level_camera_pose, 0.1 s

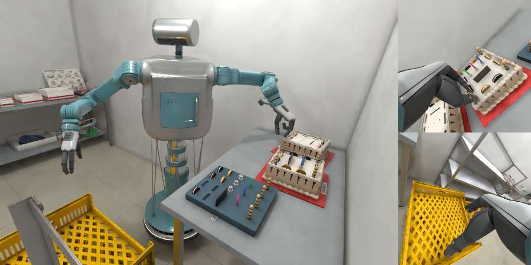R -508 471 726, 0 100 0, 19 0 -98, 96, tips 15 -12 123, 21 106 124, 4 106 125. L 423 345 878, 0 100 0, -77 0 63, 9, tips 15 -29 124, 15 -64 126, 6 -44 74. Base. Camera 506, 2 38 92, 100 -5 0
R373618432500600500519500402096t500500500i500500500m500500500 L606586469500600500423500563009t500500500i500500500m500500500 B500500500

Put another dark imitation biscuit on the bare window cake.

R373618431 L595587460500600500422499562009
